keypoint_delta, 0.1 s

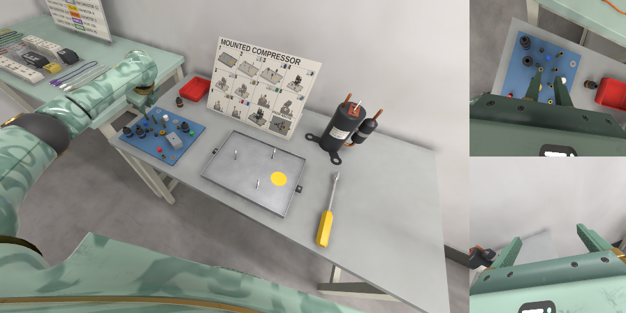R 638 313 136, 59 28 76, 78 6 -63, 110. L -337 466 549, -37 90 25, 40 -9 91, 26. Base. Head 14 55. Camera 604, 0 82 57, 100 0 0

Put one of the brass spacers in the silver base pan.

R500500500 L494516514504496510491494517 B500500500
